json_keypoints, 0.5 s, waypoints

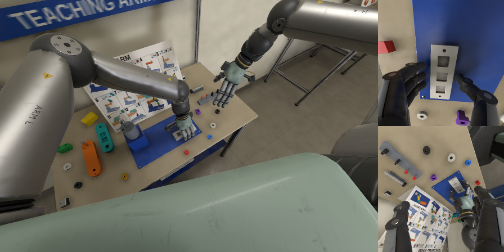R 525 -244 1048, 9 40 -91, -98 22 0, 126, tips 0 -75 145, 23 74 147, 0 74 147, -23 74 147. L 464 -67 846, -1 -3 -100, 94 33 -2, 59, tips 0 39 145, 23 -38 146, 0 -38 146, -23 -37 147. Base. Camera 121 -17 1489, 49 -11 -86, -22 -98 0
{"right": {"points": [514.9, -292.0, 1157.2, 596.5, -259.8, 1047.4, 453.8, -228.3, 1047.9], "thumb": [0.0, -75.3, 145.1], "index": [23.0, 73.6, 146.7], "middle": [0.0, 73.6, 146.7], "ring": [-23.0, 73.6, 146.7]}, "left": {"points": [464.9, -63.6, 965.8, 501.1, -54.4, 845.1, 426.3, -80.5, 846.7], "thumb": [0.0, 39.4, 144.9], "index": [23.0, -37.8, 146.2], "middle": [0.0, -37.5, 146.5], "ring": [-23.0, -37.4, 146.6]}, "base": [0.0, 0.0, 0.000]}

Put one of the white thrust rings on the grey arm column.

{"right": {"points": [514.7, -292.0, 1157.3, 596.3, -259.8, 1047.5, 453.6, -228.3, 1048.0]}, "left": {"points": [465.2, -62.5, 1022.9, 501.2, -53.4, 902.2, 426.6, -79.4, 903.8], "thumb": [0.0, 38.8, 144.9], "index": [23.0, -37.9, 146.3], "middle": [0.0, -37.9, 146.5], "ring": [-23.0, -37.8, 146.7]}}
